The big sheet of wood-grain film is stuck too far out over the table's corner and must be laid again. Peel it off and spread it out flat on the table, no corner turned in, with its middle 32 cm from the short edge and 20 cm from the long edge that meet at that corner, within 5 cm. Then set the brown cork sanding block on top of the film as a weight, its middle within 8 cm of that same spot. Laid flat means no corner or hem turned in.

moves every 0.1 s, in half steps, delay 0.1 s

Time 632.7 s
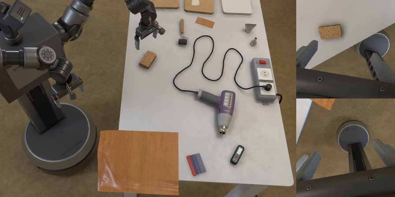C560 R425807424500600500427500432110e360717409 L509818517500600500427500432110e467733562

hold
R500496500 L500496500
R500486500e500488500 L500486500e500486500
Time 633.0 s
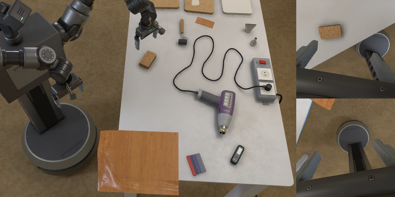C560 R425807424500600500427500432110e360717409 L509818517500600500427500432110e467733562

R500474500e500472500 L498472500e500472500
R498462500e500460498 L498460500e500460500
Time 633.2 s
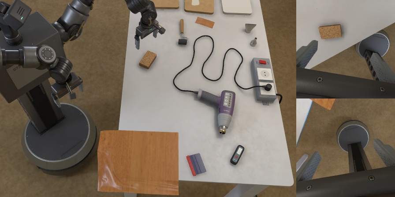C560 R425806424500600500427500432110e360716410 L509817517500600500427500432110e467732562

R498452500e498456501 L498452500e498454500
R498444500e495452503 L500444500e495450497
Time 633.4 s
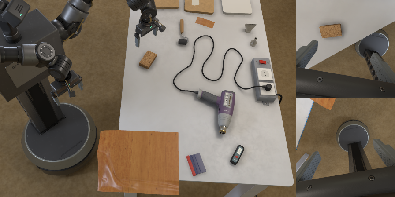C560 R425801424500600500427500432110e360712410 L509812516500600500427500432110e467728562

R500448500e497454503 L500448500e498452500
R500454500e500454500 L500454500e500456500
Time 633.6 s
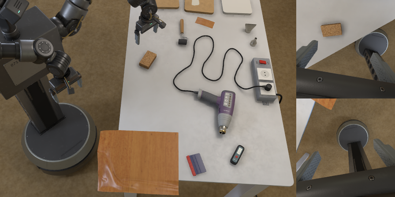C560 R425795424500600500427500432110e360707410 L509806517500600500427500432110e466723562

R500458500e500456500 L500458500e502458500
R500456500e500456500 L500456500e500456500
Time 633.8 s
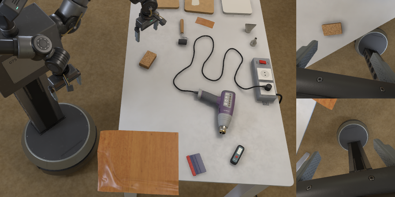C560 R425790424500600500427500432110e360703410 L509801516500600500427500432110e466718562

R500454500e500456500 L500454500e500456500
R498456500e500456500 L498456500e500456500
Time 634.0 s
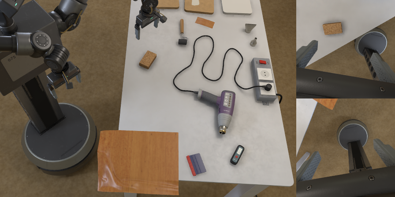C560 R425786424500600500427500432110e360698410 L509797517500600500427500432110e466714562

R498458500e500456500 L498456500e500456500
R498458500e500456498 L498458500e502458500
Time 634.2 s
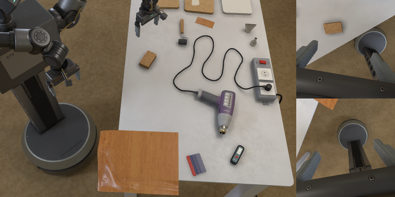C560 R425781424500600500427500432110e360694410 L509792516500600500427500432110e466709562

R500456500e500456500 L500456500e500456500
R500456500e500456500 L500458500e500456500
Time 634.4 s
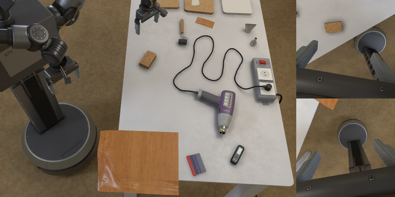C560 R425777424500600500427500432110e360689410 L509788516500600500427500432110e466705562

R500458500e500456500 L500458500e500456500
R498462500e502458499 L500460500e504460501
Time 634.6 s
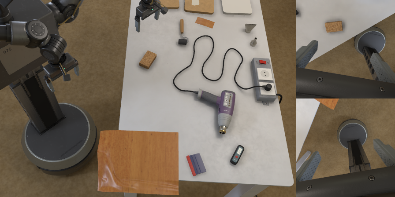C560 R425772424500600500427500432110e360685410 L509784517500600500427500432110e466700562

R498468500e505460495 L500468500e506462501
R500480500e505474497 L500480500e506476501
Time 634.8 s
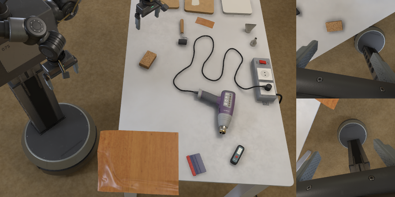C560 R425769424500600500427500432110e360680410 L509779517500600500427500432110e466696562

hold
hold
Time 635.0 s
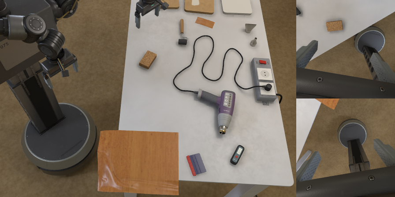C560 R425767424500600500427500432110e360677409 L509778517500600500427500432110e467693562

hold
L498498500
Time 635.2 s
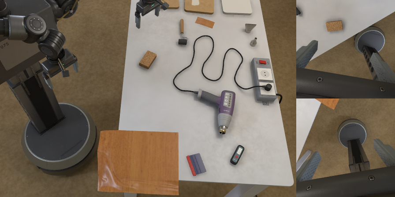C560 R425767424500600500427500432110e361677409 L509778517500600500427500432110e467693562

hold
hold
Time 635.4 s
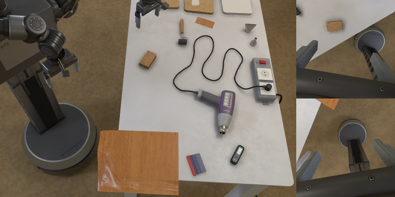C560 R425767424500600500427500432110e360677409 L509778517500600500427500432110e467693562

L500502500
L506508501498502500500
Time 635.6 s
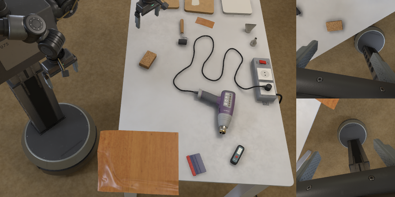C560 R425767424500600500427500432110e360677409 L509778517500600500427500432110e467693562

L514518503495506497500
L519530505489510493500
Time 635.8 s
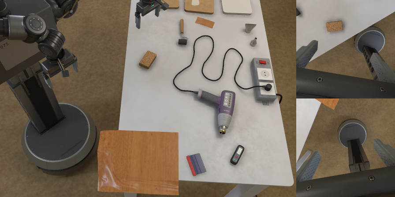C560 R425767424500600500427500432110e360677409 L510779517500600499426500433110e467694563

R500500500 L523542506487514493500e512536536
L528552503484516490500e514544538
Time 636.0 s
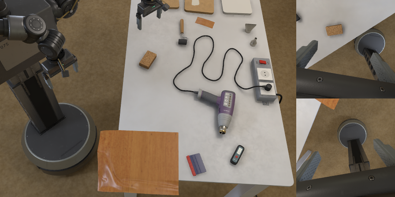C560 R425767424500600500427500432110e360677409 L512783517503600495423499436110e468697565

L533564498480518487500e518558543
L533576489479520485500e523574549
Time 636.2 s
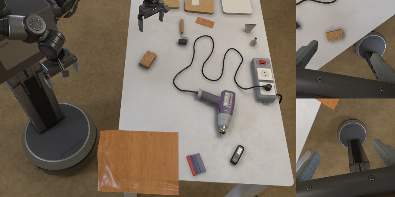C560 R425767424500600500427500432110e360677409 L514787517505599491421498439110e470701569

L533586481477522482500e525586549
L532594471476524480500e528596546
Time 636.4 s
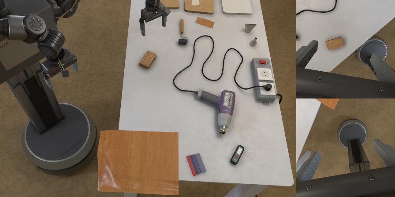C560 R425767424500600500427500432110e360677409 L518794517508598483416498445110e472708574

L529600455474524478500e532608540
L524604440473522473500e534622531
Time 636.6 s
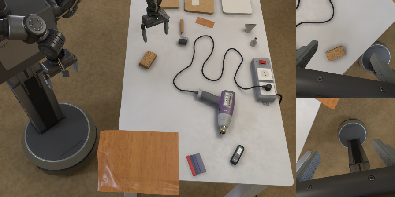C560 R425767424500600500427500432110e360677409 L522806513514595472411500454110e475717579

L520604425474520471500e535628518
L513602409474518469500e536634504
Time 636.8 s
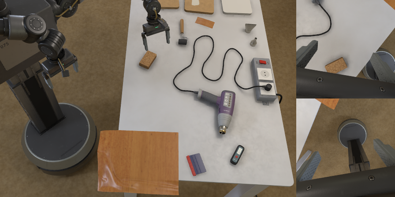C560 R425767424500600500427500432110e360677409 L524817507520590462408504461110e479730582

L503598394477516468500e537640490
L489592380479512468500
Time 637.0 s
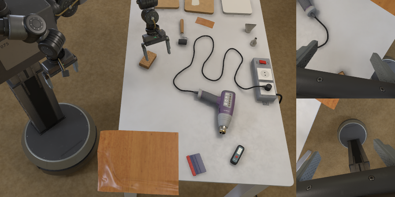C560 R425767424500600500427500432110e360677409 L526828497526584453406510466110e482743583

L477580371481510469500
L465570368487508470500e535626440
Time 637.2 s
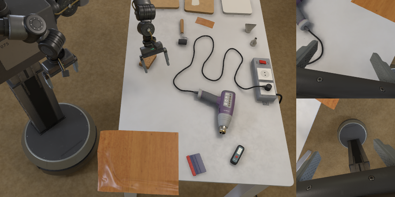C560 R425767424500600500427500432110e360677409 L524837485533577446407518469110e486758580

L452560365490506471500e533622423
L442544363494506472500e532610409
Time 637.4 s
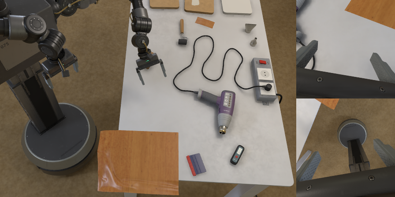C560 R425767424500600500427500432110e360677409 L521844471539571441408527471110e489771575

L428538370498506475500e526600399
L420526376502508476500e520588388
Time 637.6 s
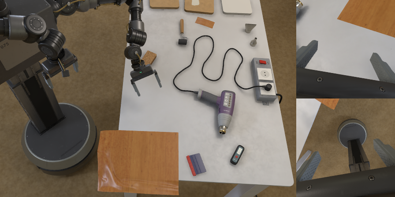C560 R425767424500600500427500432110e360677409 L515849457544566439410535473110e493783565

L413518389507508479500e516576382
L410510401511508480500e512562380
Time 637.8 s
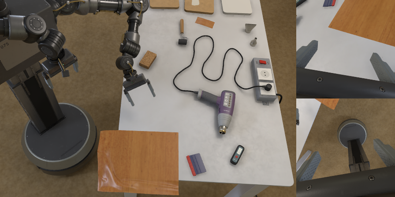C560 R425767424500600500427500432110e360677409 L508851448547564439412540475110e495792554

L409504415513508480500e506550380
L412500428515508481500e502538385
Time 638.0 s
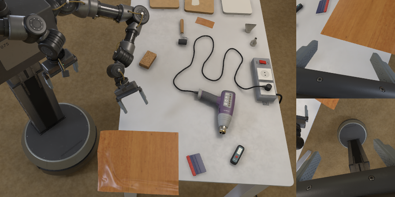C560 R425767424500600500427500432110e360677409 L497852436550562440415549480110e496798542

L417498441514508483500
L424496455516508485500e495518400
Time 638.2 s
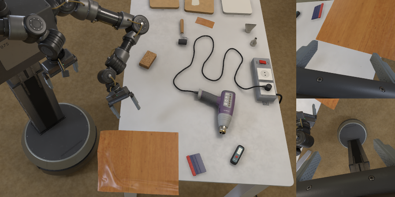C560 R425767424500600500427500432110e361677409 L488852429553562442418555485110e497802530

L430496465516508485500e491514409
L438498475515508487500e490510422
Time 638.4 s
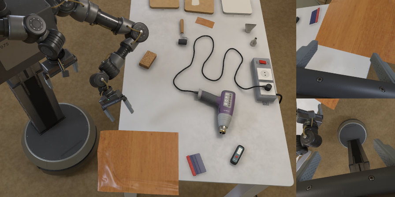C560 R425767424500600500427500432110e360677409 L481852424554563444421560491110e496804519

L451492480513508489500e492500430
L460494488512506491500
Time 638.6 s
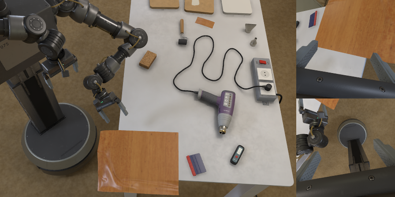C560 R425767424500600500427500432110e361677409 L475851422556563445424564496110e495805511

L469496493510504492500
L481498495507502496500e494500472
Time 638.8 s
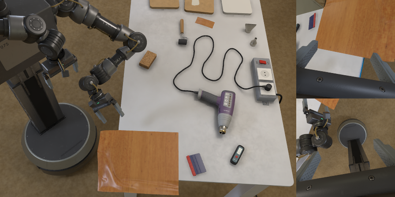C560 R425767424500600500427500432110e360677409 L472851421556563447425566500110e495805505

L490500498503502497500e498496483
Le501498496
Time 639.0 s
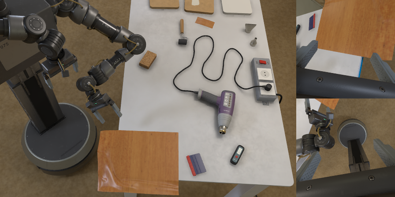C560 R425767424500600500427500432110e360677409 L469850420557564448427568502110e494805502

L500500500500500500500
hold
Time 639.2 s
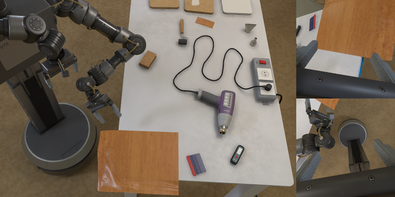C560 R425767424500600500427500432110e360677409 L469851420557563448427569503110e494805501

hold
L486512489499500496500
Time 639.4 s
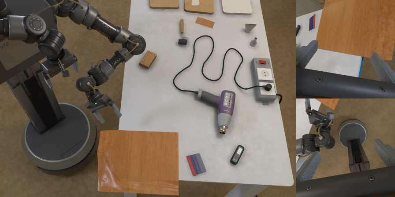C560 R425767424500600500427500432110e360677409 L469851420557563448427568503110e493806502

L472528473498500489492
L456546453498502481500e474478385
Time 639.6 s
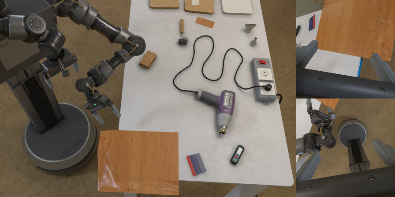C560 R425767424500600500427500432110e360677409 L468852419558562447428570502110e493805500

L444558440499502477487e449492369
L437564436500502475500e424510371
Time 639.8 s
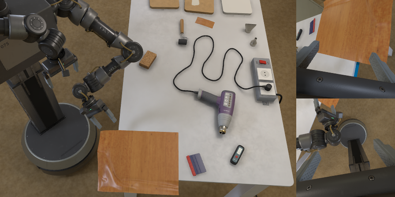C560 R425767424500600500427500432110e360677409 L463858414562557446434575502098e491802488

L435566437500502475495
L435568437498502475500
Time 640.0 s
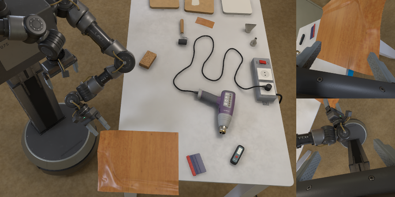C560 R425767424500600500427500432110e361677409 L457864407567551446441581502092e484803474

L441568437497500477500
L467568432501496478500
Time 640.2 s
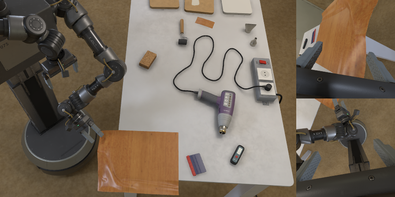C560 R425767424500600500427500432110e361677409 L450871400571544445449586502092e473806464

L500568430505492479493
L535554438506490485500
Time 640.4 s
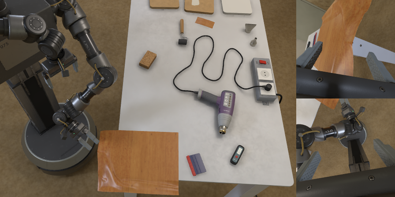C560 R425767424500600500427500432110e361677409 L448876395574539446454589501092e462811458

L554534453506492493494
L563516468
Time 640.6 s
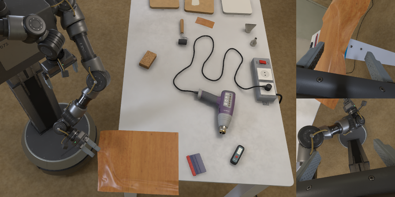C560 R425767424500600500427500432110e361677409 L452883387580534450461592501079e453815455

L562508474502498500496
L556502478502498500500
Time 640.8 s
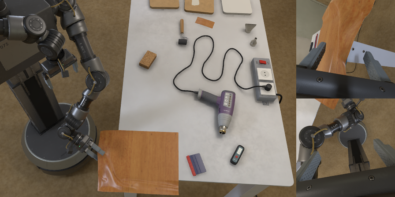C560 R425767424500600500427500432110e361677409 L458884384580535452461592501075e452815455

L546502480502498500500
L528500488
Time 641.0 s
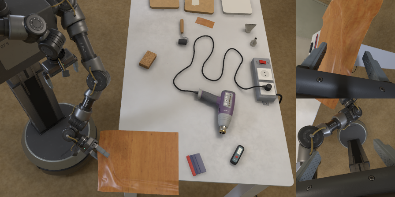C560 R425767424500600500427500432110e361677409 L463885381581535453461592501075e453815455

hold
L502500500
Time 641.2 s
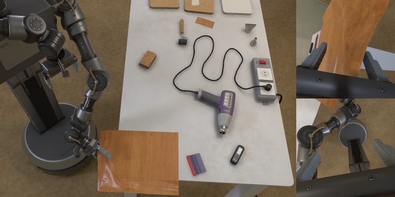C560 R425767424500600500427500432110e361677409 L466885380581535453461592501075e454815455

hold
hold
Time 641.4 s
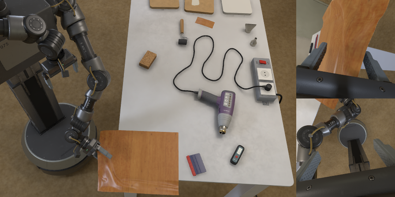C560 R425767424500600500427500432110e361677409 L466885380581535453461592502075e454815455

L500500500500498500460
L498500500500498500460
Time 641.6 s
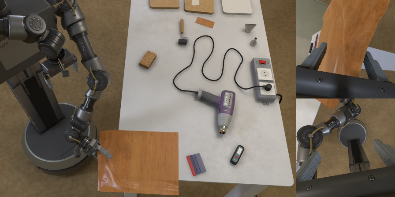C560 R425767424500600500427500432110e361677409 L466885380581535453461592501075e454815455

L498500500500500500460
L500498500500500500460
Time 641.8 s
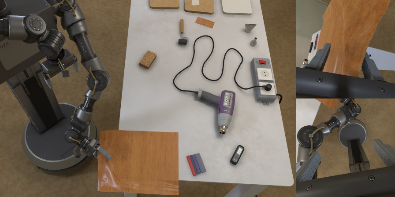C560 R425767424500600500427500432110e361677409 L466885380581535453461592501054e453815455

L500498500500500500460
L500500500500500500465
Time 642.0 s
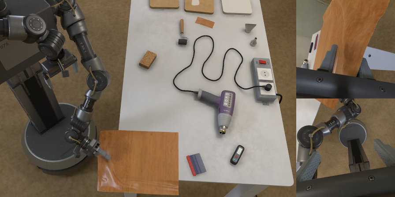C560 R425767424500600500427500432110e361677409 L466885380581535453461592501035e453815455

hold
hold
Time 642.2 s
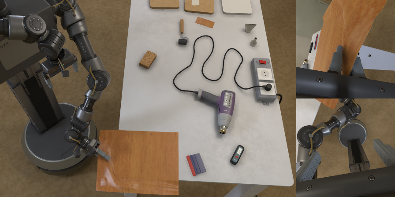C560 R425767424500600500427500432110e361677409 L466885380581535453461592501007e453815455

hold
hold
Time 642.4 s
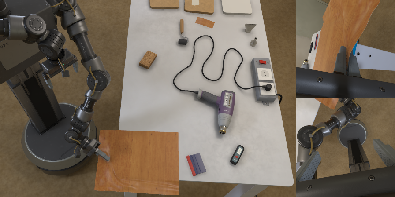C560 R425767424500600500427500432110e361677409 L466885380581535453461592501002e453815455

L506490501
L520476501
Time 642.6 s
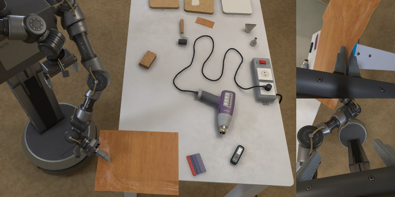C560 R425767424500600500427500432110e361677409 L466885380581535453461592501002e453815455

L543458500500500498500
L562442498501500496500
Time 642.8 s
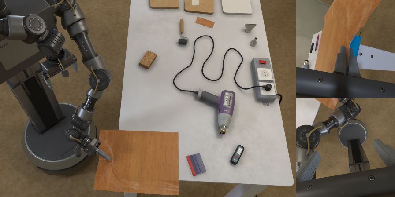C560 R425767424500600500427500432110e361677409 L468882380581535453461592501002e456813456

L577434498499500494500
L577432498
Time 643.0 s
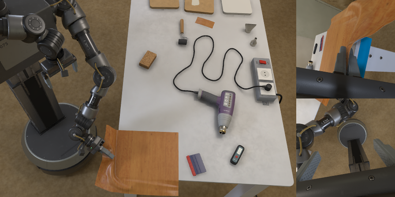C560 R425767424500600500427500432110e360677409 L472877380581535453462592502002e461810457

L575426497499500496500
L570426498499498494500
